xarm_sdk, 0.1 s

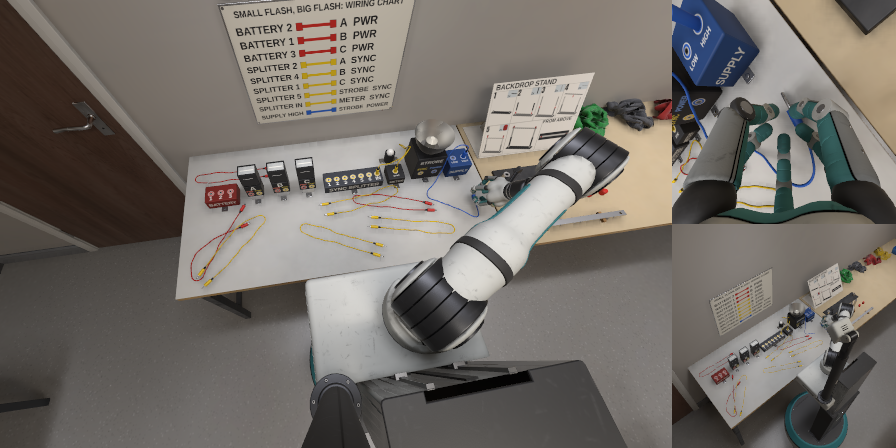R 498 -485 814, 52 10 -85, -85 16 -50, 31, tips 0 -23 147, 22 -7 147, 14 19 147, -14 19 147, -22 -7 147. Base. Camera 3 173 1741, 44 -7 -90, -17 -99 0
arm.set_servo_cartesian([498.0, -485.3, 813.8, -149.5, 10.0, -94.9])
arm.set_gripper_position(164)
arm.move_thumb(0.0, -23.1, 147.0)
arm.move_index(22.4, -7.2, 146.7)
arm.move_middle(13.6, 18.8, 146.7)
arm.move_ring(-13.9, 18.9, 146.6)
arm.move_little(-22.2, -7.1, 146.8)
base.move(0.0, 0.0, 0.0)

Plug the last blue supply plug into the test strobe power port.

arm.set_servo_cartesian([495.4, -485.0, 811.6, -158.3, 8.1, -96.3])
arm.move_thumb(0.0, -22.8, 147.1)
arm.move_index(22.6, -7.2, 146.7)
arm.move_middle(13.7, 18.9, 146.7)
arm.move_ring(-14.0, 19.0, 146.6)
arm.move_little(-22.4, -7.1, 146.7)
base.move(-0.1, -0.1, 0.0)
